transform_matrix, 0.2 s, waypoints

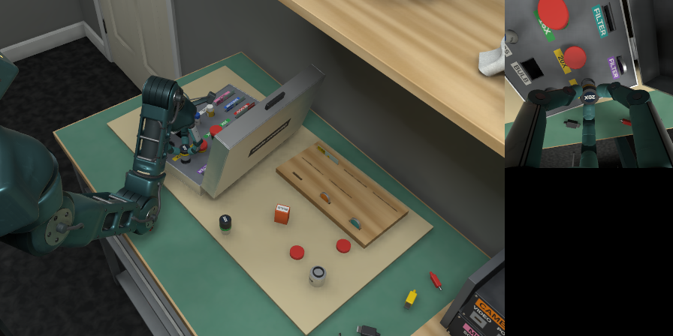R 463 255 959, 7 -5 -100, -60 -80 0, 23, tips 0 -19 152, 18 11 152, -17 10 153. Base. Camera 92 -593 1900, 38 55 -75, 83 -55 1
matrix: 0.800 -0.596 0.066 0.463 -0.594 -0.803 -0.050 0.255 0.083 0.001 -0.997 0.959; gripper: 0.023; thumb: 0.000 -0.019 0.152; index: 0.018 0.011 0.152; middle: -0.017 0.010 0.153
base: 0.000 0.000 0.000

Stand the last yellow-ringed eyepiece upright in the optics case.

matrix: 0.799 -0.597 0.068 0.463 -0.595 -0.802 -0.049 0.255 0.084 -0.002 -0.996 0.958; gripper: 0.008; thumb: 0.000 -0.011 0.149; index: 0.007 0.004 0.147; middle: -0.005 0.003 0.146
